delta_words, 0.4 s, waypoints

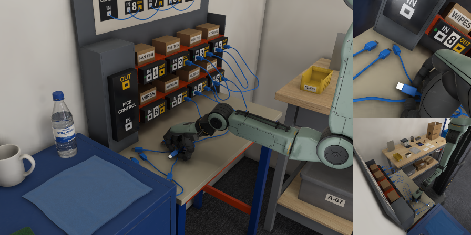R 11 709 1006, -18 98 3, -68 -15 72, 13, tips 22 33 129, 24 79 130, 8 52 90, -13 48 80. Base. Camera 714, 1 48 88, 100 -2 0

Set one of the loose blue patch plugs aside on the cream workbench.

R up 2 close 9t500504500i501491501m500500500r500500500 B500500500
